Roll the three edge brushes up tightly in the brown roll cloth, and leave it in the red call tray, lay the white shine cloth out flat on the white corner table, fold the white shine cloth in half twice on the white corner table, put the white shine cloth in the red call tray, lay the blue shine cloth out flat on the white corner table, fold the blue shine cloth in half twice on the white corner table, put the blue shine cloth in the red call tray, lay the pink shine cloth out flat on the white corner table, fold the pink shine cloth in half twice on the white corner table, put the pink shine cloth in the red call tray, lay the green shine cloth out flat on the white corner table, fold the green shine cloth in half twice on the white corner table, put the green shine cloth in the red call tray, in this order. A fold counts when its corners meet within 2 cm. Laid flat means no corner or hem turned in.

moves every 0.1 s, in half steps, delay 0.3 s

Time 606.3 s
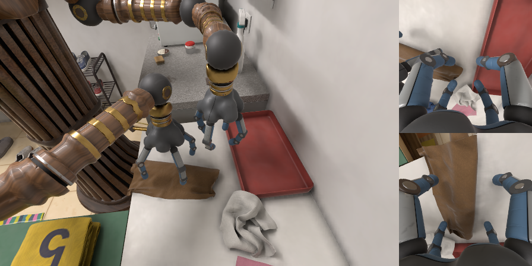C547 R470634337497599486582510556164t500408679i593500679m500592679r408500679e406564266 L514613350499600500551501586086t500553679i552500679m500448679r448500679e493548453

R494498478e483498487 L517496509500506500500
R494498472e479494484 L517498509500506500500
R491498469500500500500e474496482 L517498509500506500500
R491498467e475498484 L517498509500506498500
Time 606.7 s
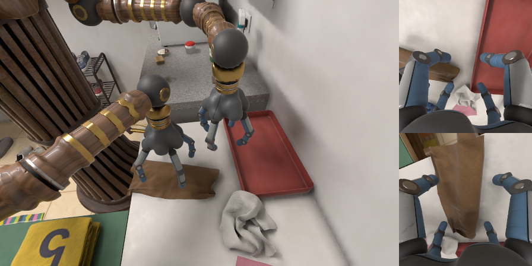C547 R469633333497599486582510557164t500408679i593500679m500592679r408500679e403563264 L518613351500600500555500583100t500560679i559500679m500441679r440500679e493547453

R493498466e475498484 L517498509500506498500
R493500468e477498486 L517498509500504500500
R494500470 L517498509500504500500
R494498474 L515496507500504498500
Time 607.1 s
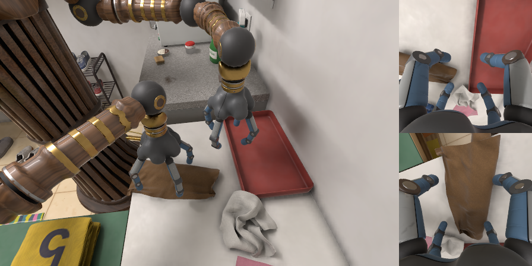C547 R468633325498599487582510557164t500408679i593500679m500592679r408500679e397562260 L522613353500600500559500581100t500560679i559500679m500441679r440500679e493547453

R494498480 L511496507500504498500
R495500488 L509498507500504500500
R498502494 L508498505
R498506498 L504498504500502500500
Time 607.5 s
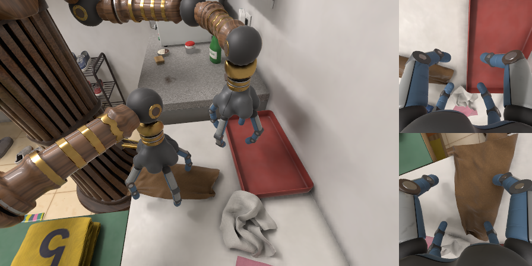C547 R467633319497599487582510557164t500408679i593500679m500592679r408500679e393562257 L526613354500600500562500579100t500560679i559500679m500441679r440500679e493547453

R498510498
R498510500
R498508500
R498506502 L500498504
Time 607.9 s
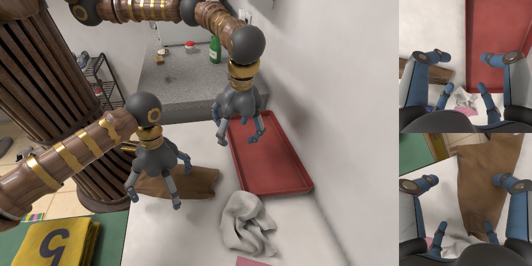C547 R466635318497599486582510557164t500408679i593500679m500592679r408500679e392562257 L527613354500600500563500578100t500560679i559500679m500441679r440500679e493547453

hold
R500500506
R501500508
R501500510
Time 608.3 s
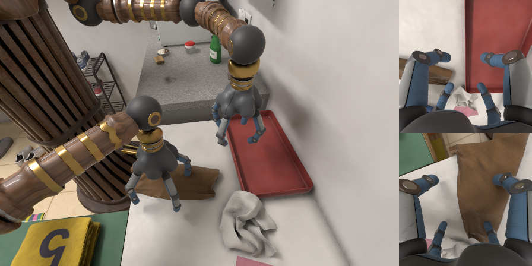C547 R466637318497599487582510557164t500408679i593500679m500592679r408500679e391563257 L527613354500600500563500578100t500560679i559500679m500441679r440500679e493547453

R499500510i499501500m500501500
R499500512
R501500516
R501500518 L498498502
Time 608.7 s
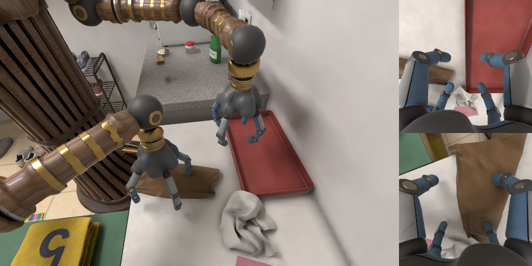C547 R467637319498599487582510557164t500408679i592499679m500592679r408500679e392564257 L527613354500600500563500578100t500560679i559500679m500441679r440500679e493547453

R501500518i500501500
R501500518
R501500518
R502500520e519500511
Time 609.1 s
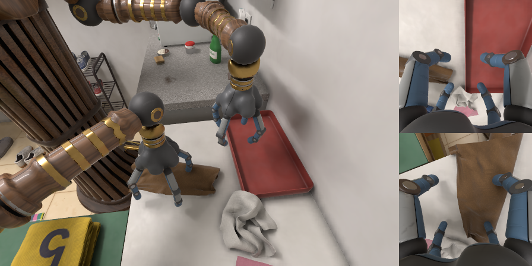C547 R467637322498599487582510557165t500408679i592500679m500592679r408500679e394564259 L527613354500600500563500578100t500560679i559500679m500441679r440500679e493547453

R502500522e519496509
R504500522
R504500522
R502500520
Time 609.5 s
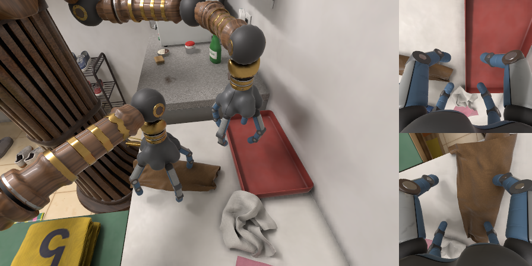C547 R468637326498599487582509557165t500408679i592500679m500593679r408500679e397564260 L527613354500600500563500578100t500560679i559500679m500441679r440500679e493547453

R502500520m500500501
R502500520
R501500518
R501498518
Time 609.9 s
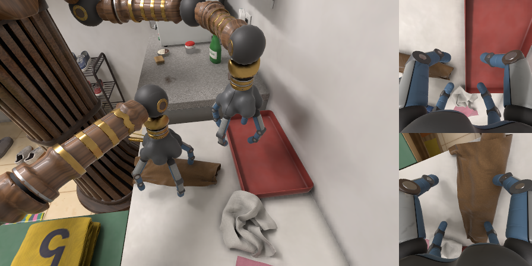C547 R468637330497599487582510557165t500408679i592500679m500593679r408500679e400564262 L527613354500600500563500578100t500560679i559500679m500441679r440500679e493547453

R501498518
R501500518m500499500
R501500518
R501500516m500500499
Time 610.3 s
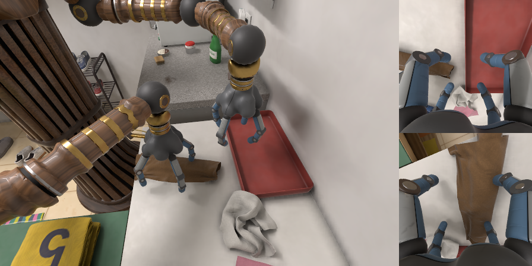C547 R469637334497599486582510557165t500408679i592500679m500593680r408500679e403565264 L527613354500600500563500578100t500560679i559500679m500441679r440500679e493547453

R501500516
R501502518
R501502518
R501502514
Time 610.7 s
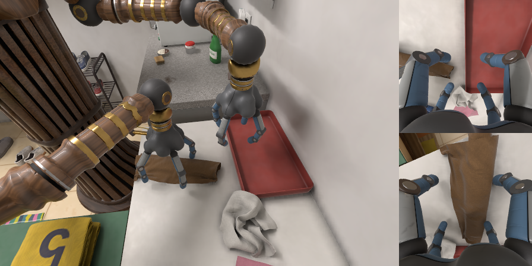C547 R470637337497599486582510556165t500408679i592501679m500592679r408500679e406566266 L527613354500600500563500578100t500560679i559500679m500441679r440500679e493547453

R501500508
hold
hold
R498492500
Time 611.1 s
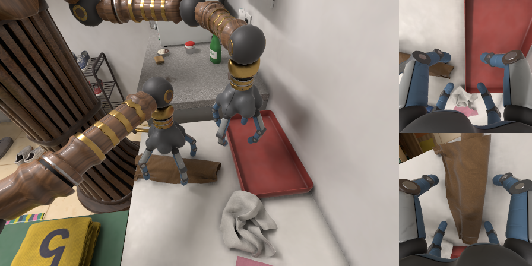C547 R470638339497599486582510557165t500408679i592501679m500593679r408500679e408566267 L527613354500600500563500578100t500560679i559500679m500441679r440500679e493547453

R498486500
R498484500e500488496
R496482498
R496484496
R498488496
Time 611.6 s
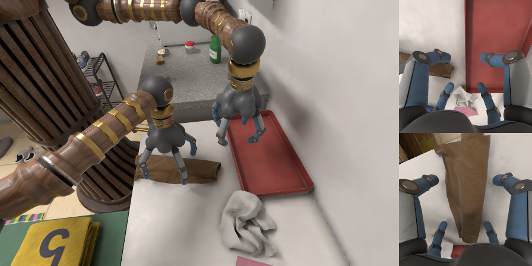C547 R470636339498599486582510557165t500408679i592501679m500593679r408500679e407565267 L527613354500600500563500578100t500560679i559500679m500441679r440500679e493547453

R497492492
R495496486
R494500480
R494500474
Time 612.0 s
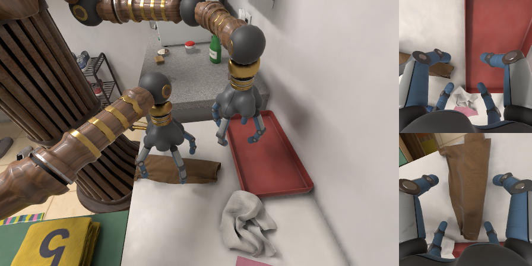C547 R470633338498599486582510557165t500408679i592501679m500593679r408500679e407563266 L527613354500600500563500578100t500560679i559500679m500441679r440500679e493547453

R494498470
R491498469
R494500470500500498500
R494500474e481494487
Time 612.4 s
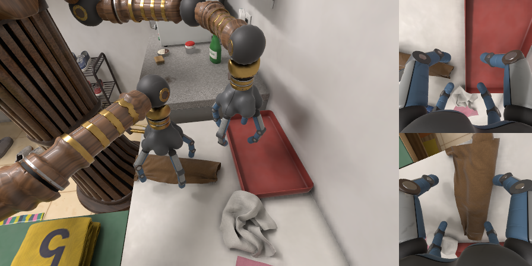C547 R469633333497599486582510557165t500408679i592501679m500593679r408500679e402563263 L527613354500600500563500578100t500560679i559500679m500441679r440500679e493547453

R494498480500500500500
R497498486
R497502492
R498506498
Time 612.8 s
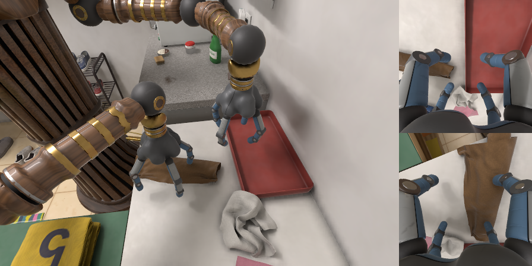C547 R468634326498599487582509557165t500408679i592501679m500593679r408500679e397562260 L527613354500600500563500578100t500560679i559500679m500441679r440500679e493547453

R498510500
R498512500
R498510500
R498506500
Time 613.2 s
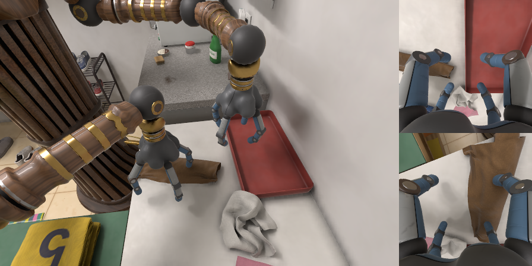C547 R467635324498599487582509557165t500408679i592501679m500593679r408500679e396563259 L527613354500600500563500578100t500560679i559500679m500441679r440500679e493547453

R498504502i500499500
hold
hold
hold
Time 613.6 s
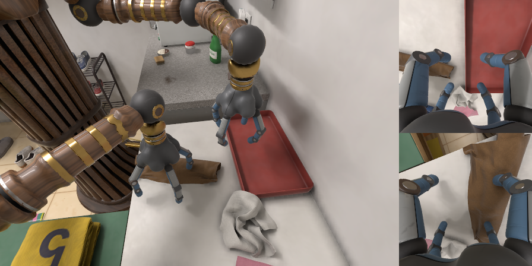C547 R467637324498599487582509557165t500408679i592500679m500593679r408500679e395564259 L527613354500600500563500578100t500560679i559500679m500441679r440500679e493547453

Rm500500501
hold
Ri501501501
Rm501500500
hold
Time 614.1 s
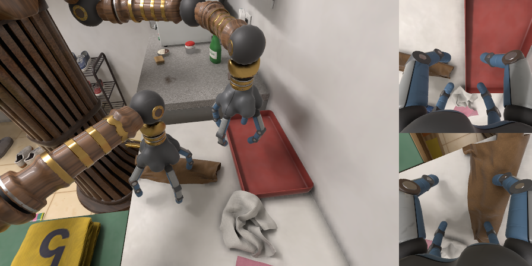C547 R467637324498599488582509557165t500408679i592499679m500592679r408500679e395565259 L527613354500600500563500578100t500560679i559500679m500441679r440500679e493547453

R498502504
R501502508i500501500
R501502510
R499502512
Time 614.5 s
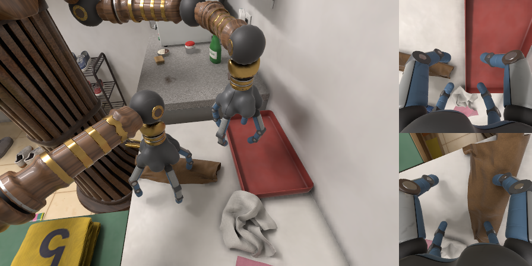C547 R467637324498599488582509557165t500408679i593500679m500592679r408500679e395565259 L527613354500600500563500578100t500560679i559500679m500441679r440500679e493547453

R499502514
R501502514i500501500
R501502516496500500500
R501502516
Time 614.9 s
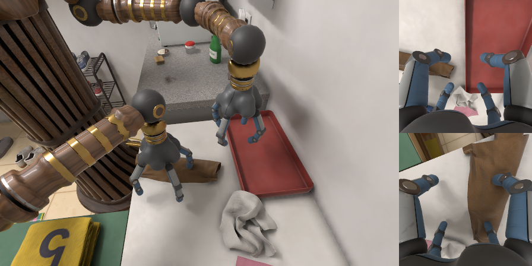C547 R468637326498599488582509557165t500408679i592500679m500592679r408500679e397565260 L527613354500600500563500578100t500560679i559500679m500441679r440500679e493547453

R501502518
R501502518
R501502518
R501502518496500500500i499500500m500499500
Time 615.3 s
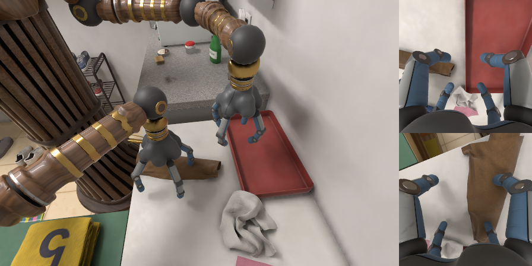C547 R468637329498599488582509557165t500408679i593500679m500593679r408500679e399565262 L527613354500600500563500578100t500560679i559500679m500441679r440500679e493547453

R501500518
R502500520i499500500
R502502520i499501500
R502502520e521498514
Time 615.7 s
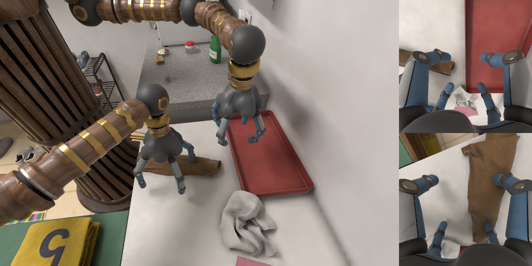C547 R469637332498599487582510557165t500408679i593500679m500592679r408500679e402566263 L527613354500600500563500578100t500560679i559500679m500441679r440500679e493547453

R502502520e521496514
R502502520
R501502518m500501500
R501502518m500501500
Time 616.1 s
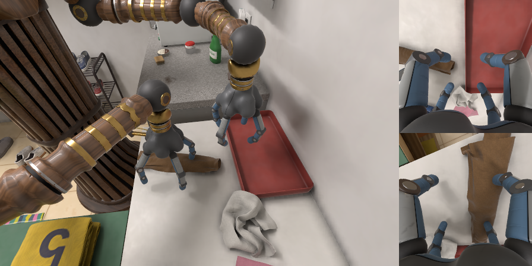C547 R469637336498599487582509557164t500408679i593499679m500591679r408500679e405565265 L527613354500600500563500578100t500560679i559500679m500441679r440500679e493547453

R501502518
R501502518
R501502518m500501500
R501502518
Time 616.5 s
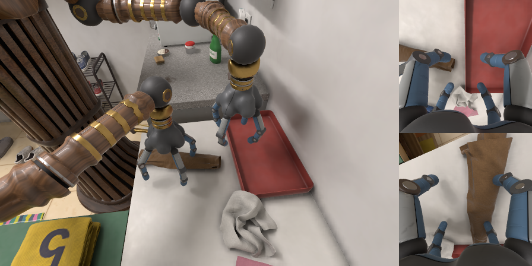C547 R470637339498599487582509557164t500408679i592500679m500592679r408500679e407566267 L527613354500600500563500578100t500560679i559500679m500441679r440500679e493547453

R501504518
R501504518
R501504516
R501502514i500499500
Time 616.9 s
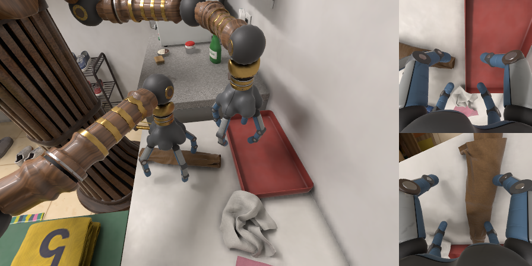C547 R471637343498599486582510557165t500408679i592500679m500592679r408500679e410567270 L527613354500600500563500578100t500560679i559500679m500441679r440500679e493547453

R499500508m500499500
hold
hold
hold
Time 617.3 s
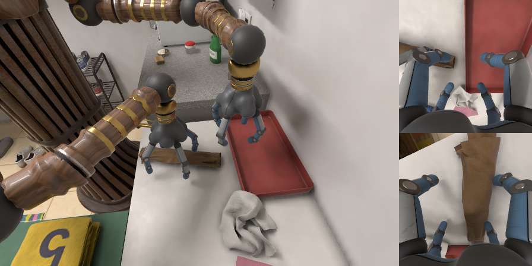C547 R471638346497599486582510556165t500408679i592500679m500593679r408500679e412567271 L527613354500600500563500578100t500560679i559500679m500441679r440500679e493547453

R500494502
R500488502
R498484502
R496482502
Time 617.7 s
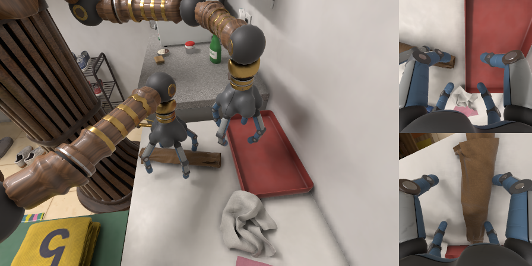C547 R471638346498599486582510556165t500408679i592500679m500592679r408500679e412567271 L527613354500600500563500578100t500560679i559500679m500441679r440500679e493547453

R498484502
R500486502e504490500
R498492498e502492500
R497494492e496498496
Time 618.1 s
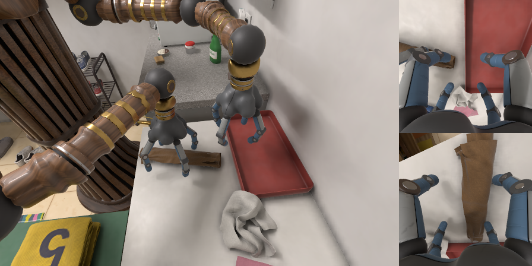C547 R471635346498599486582510556165t500408679i592500679m500592679r408500679e412566271 L527613354500600500563500578100t500560679i559500679m500441679r440500679e493547453

R495496484e487500489
R494498478e485498487
R492498475
R492498471
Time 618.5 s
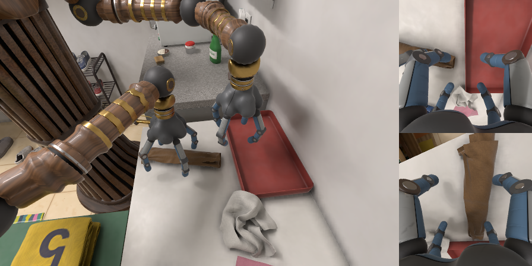C547 R471633344498599486582510556165t500408679i592500679m500592679r408500679e411564270 L527613354500600500563500578100t500560679i559500679m500441679r440500679e493547453

R494498470
R494498474
R494498480
R495498486
